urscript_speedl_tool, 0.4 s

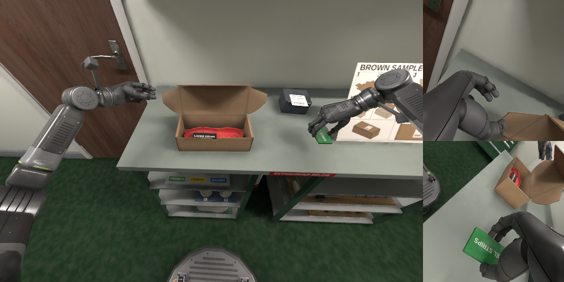R 415 437 422, -2 100 8, -100 -2 2, 45, tips 15 15 124, 24 75 125, 6 75 125, -10 42 56, -22 42 51. L -229 341 539, 90 38 23, 31 -16 -94, 40, tips 15 -19 125, 24 -74 125, 6 -75 125, -10 -40 66, -22 -39 59. Base. Head 3 45. Camera 1357, 0 75 66, 100 0 0

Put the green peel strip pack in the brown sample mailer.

speedl(in_tool([0.024, 0.187, -0.069, 0.05, 0.00, 0.66]), a=5) # right
rq_move(175) # right
set_thumb([0.000, 0.000, 0.000]) # right
set_index([0.000, 0.000, 0.000]) # right
set_middle([0.000, 0.000, 0.000]) # right
set_ring([0.000, 0.000, 0.000]) # right
set_little([0.000, 0.000, 0.000]) # right
speedl(in_tool([0.000, 0.001, 0.000, 0.00, 0.00, 0.00]), a=5) # left
rq_move(147) # left
set_thumb([0.000, 0.000, 0.000]) # left
set_index([0.000, 0.000, 0.000]) # left
set_middle([0.000, 0.000, 0.000]) # left
set_ring([0.000, 0.000, 0.000]) # left
set_little([0.000, 0.000, 0.000]) # left
set_base([0.000, 0.000, 0.000])
set_head([0.00, 0.00])
